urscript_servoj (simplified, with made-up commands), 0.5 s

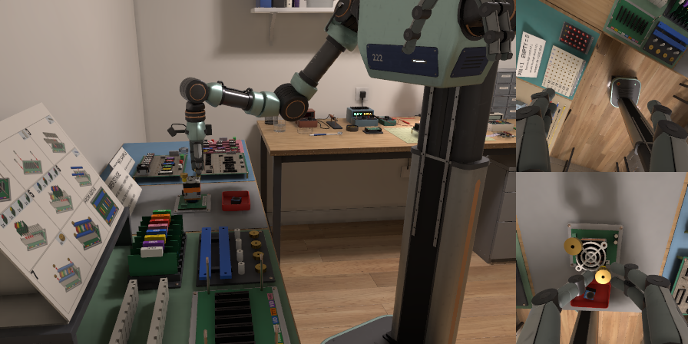R joints 22 22 83 21 -106 105, 524 -383 113, 0 0 -100, -30 -95 0, 24, tips 0 -21 145, 12 20 146, -12 20 146. L joints -2 146 113 -36 69 -77, 411 362 495, 0 0 -100, 0 -100 0, 126, tips 0 75 145, 12 -74 147, -12 -74 147. Torso joints 806. Base. Camera 948 782 526, -45 -83 -33, -88 48 0
right: servoj([0.3910, 0.3838, 1.4448, 0.3695, -1.8434, 1.8278])
right: rq_move(207)
right: set_thumb([0.000, -0.021, 0.145])
right: set_index([0.012, 0.020, 0.146])
right: set_middle([-0.012, 0.020, 0.146])
left: servoj([-0.0302, 2.5559, 1.9706, -0.6308, 1.2102, -1.3390])
left: rq_move(0)
left: set_thumb([0.000, 0.075, 0.145])
left: set_index([0.012, -0.074, 0.147])
left: set_middle([-0.012, -0.074, 0.147])
set_torso([0.806])
set_base([0.000, 0.000, 0.0000])

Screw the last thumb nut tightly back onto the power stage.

right: servoj([0.3838, 0.3899, 1.4525, 0.3788, -1.8433, 0.6654])
right: rq_move(204)
right: set_middle([-0.012, 0.021, 0.146])
set_base([0.000, 0.000, 0.0002])
